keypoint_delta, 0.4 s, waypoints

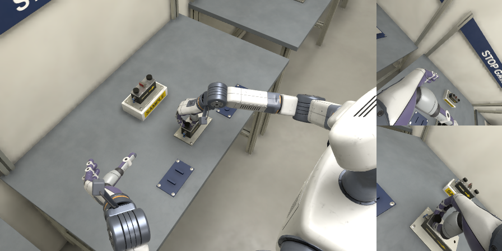R -7 1096 783, 0 100 0, -95 0 33, 16, tips 14 31 124, 24 62 125, 7 63 125, -10 40 59, -21 40 54. L -191 732 413, 15 25 96, 92 -39 -4, 96, tips 15 12 123, 21 -106 124, 4 -106 125, -13 -107 122, -28 -104 102. Camera 1175, 0 82 58, 100 0 0

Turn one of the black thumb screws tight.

R499499499473500494527500511t505520493i498489497m499490496r500501498l500501498 L500500500
